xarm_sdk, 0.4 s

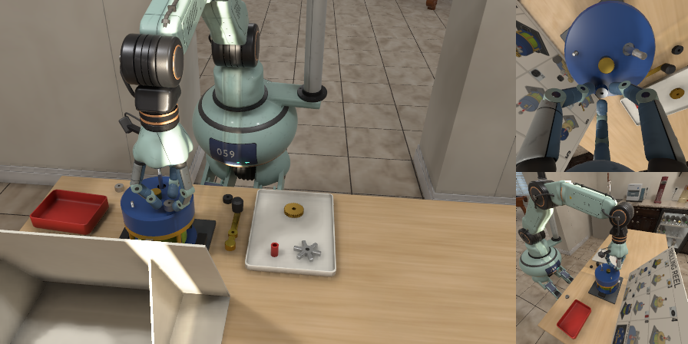R 590 43 152, 0 -1 -100, -56 83 -1, 24, tips 0 -21 147, 18 10 147, -17 10 147. Base. Camera 1197 334 661, -80 -18 -57, -22 98 0
arm.set_servo_cartesian([590.3, 43.2, 152.4, -179.5, -0.4, -145.7])
arm.set_gripper_position(145)
arm.move_thumb(0.0, -20.7, 146.7)
arm.move_index(18.1, 9.8, 146.6)
arm.move_middle(-16.7, 9.6, 146.7)
base.move(0.0, 0.0, 0.0)

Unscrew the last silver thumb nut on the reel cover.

arm.set_servo_cartesian([590.4, 43.1, 151.6, -179.3, 0.4, -201.4])
arm.set_gripper_position(149)
arm.move_thumb(0.0, -21.1, 146.7)
arm.move_index(18.6, 9.9, 146.7)
arm.move_middle(-17.7, 10.0, 146.7)
